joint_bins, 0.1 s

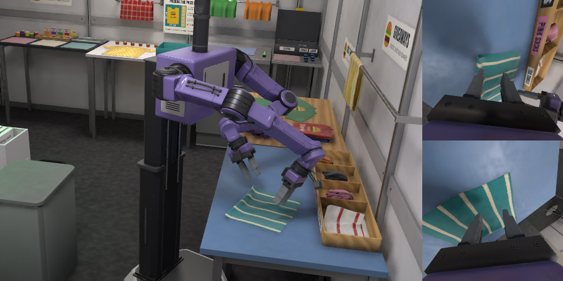R joints 92 8 50 64 -33 -98 -96, 496 -124 880, -35 -27 -90, -6 -95 31, 44. L joints 58 22 70 126 -125 -122 63, 320 14 878, 59 0 -81, 81 0 59, 38. Torso joints 840. Base. Camera 1006 -1599 1709, -45 81 -37, 86 50 6

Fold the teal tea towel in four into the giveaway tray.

128 128 130 124 136 128 115 120 128 128 128 128 128 128 128 103 128 128 128 128
